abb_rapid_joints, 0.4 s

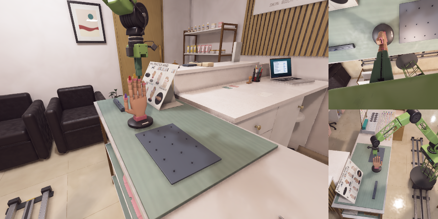R joints 2 39 87 0 55 -159, 929 -26 249, 0 0 -100, -38 -92 0, 0. Torso joints 690. Base. Camera 399 -492 362, 79 49 -37, 52 -85 -3
MoveAbsJ [1.7,38.8,86.7,0.1,54.7,-159.3], vmax, fine, tool0;
g_MoveTo 0.4;
Set_torso [690.2];
Set_base [0.0,0.0,0.0];

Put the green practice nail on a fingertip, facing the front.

g_MoveTo 15.4;
Set_base [-0.1,-0.1,0.0];
